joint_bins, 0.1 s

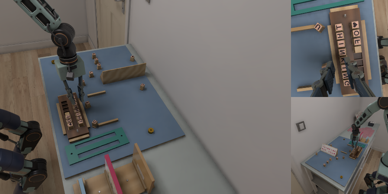R joints -14 22 -33 123 9 36 60, 412 -130 106, 1 -12 -99, -99 -12 1, 25. Torso joints 336. Base. Camera 351 -778 781, 37 59 -72, 90 -42 11

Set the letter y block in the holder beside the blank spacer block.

136 136 135 117 135 135 117 46 128 128 128 128
